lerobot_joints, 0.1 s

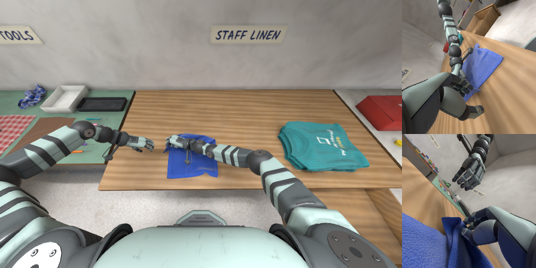R joints 58 5 76 59 -12 -8 -112, 523 179 841, 24 56 -79, 31 73 61, 1, tips 16 38 102, 22 52 106, 3 50 106, -11 44 103. L joints 79 69 84 94 46 -27 -144, 454 279 904, 11 -7 -99, -12 99 -9, 39, tips 13 -14 105, 17 -65 106, 3 -65 105, -11 -66 102. Torso joints 794. Base. Head 0 55. Camera 127 2 1517, 57 0 -82, 0 -100 0
{"right_j1.pos": 58.0, "right_j2.pos": 5.3, "right_j3.pos": 75.7, "right_j4.pos": 59.2, "right_j5.pos": -12.2, "right_j6.pos": -8.1, "right_j7.pos": -112.2, "right_grip.pos": 1, "right_thumb_x.pos": 16.4, "right_thumb_y.pos": 37.7, "right_thumb_z.pos": 101.8, "right_index_x.pos": 21.9, "right_index_y.pos": 52.2, "right_index_z.pos": 106.5, "right_middle_x.pos": 3.3, "right_middle_y.pos": 50.4, "right_middle_z.pos": 105.8, "right_ring_x.pos": -10.8, "right_ring_y.pos": 43.7, "right_ring_z.pos": 102.7, "left_j1.pos": 79.1, "left_j2.pos": 68.7, "left_j3.pos": 84.2, "left_j4.pos": 94.4, "left_j5.pos": 46.0, "left_j6.pos": -26.9, "left_j7.pos": -143.7, "left_grip.pos": 48, "left_thumb_x.pos": 12.7, "left_thumb_y.pos": -13.7, "left_thumb_z.pos": 104.5, "left_index_x.pos": 17.3, "left_index_y.pos": -65.0, "left_index_z.pos": 105.7, "left_middle_x.pos": 3.5, "left_middle_y.pos": -65.3, "left_middle_z.pos": 105.1, "left_ring_x.pos": -10.7, "left_ring_y.pos": -66.2, "left_ring_z.pos": 102.0, "t1.pos": 794.4, "forward.pos": 0.0, "left.pos": 0.0, "turn_left.pos": 0.0, "pan.pos": 0.0, "tilt.pos": 55.0}

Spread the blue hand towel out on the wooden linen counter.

{"right_j1.pos": 56.8, "right_j2.pos": 3.7, "right_j3.pos": 75.4, "right_j4.pos": 56.0, "right_j5.pos": -13.0, "right_j6.pos": -9.5, "right_j7.pos": -112.3, "right_grip.pos": 0, "right_thumb_x.pos": 16.1, "right_thumb_y.pos": 58.7, "right_thumb_z.pos": 90.4, "right_index_x.pos": 16.8, "right_index_y.pos": 32.2, "right_index_z.pos": 97.9, "right_middle_x.pos": 3.8, "right_middle_y.pos": 40.4, "right_middle_z.pos": 100.8, "right_ring_x.pos": -10.7, "right_ring_y.pos": 43.9, "right_ring_z.pos": 102.4, "left_j1.pos": 79.1, "left_j2.pos": 68.7, "left_j3.pos": 84.2, "left_j4.pos": 94.5, "left_j5.pos": 46.0, "left_j6.pos": -26.9, "left_j7.pos": -143.7, "left_grip.pos": 49, "left_thumb_x.pos": 12.8, "left_thumb_y.pos": -13.5, "left_thumb_z.pos": 104.5, "left_index_x.pos": 17.3, "left_index_y.pos": -65.2, "left_index_z.pos": 105.7, "left_middle_x.pos": 3.5, "left_middle_y.pos": -65.3, "left_middle_z.pos": 105.1, "left_ring_x.pos": -10.7, "left_ring_y.pos": -66.3, "left_ring_z.pos": 102.0, "t1.pos": 794.4, "forward.pos": 0.0, "left.pos": 0.0, "turn_left.pos": 0.0, "pan.pos": 0.0, "tilt.pos": 54.9}
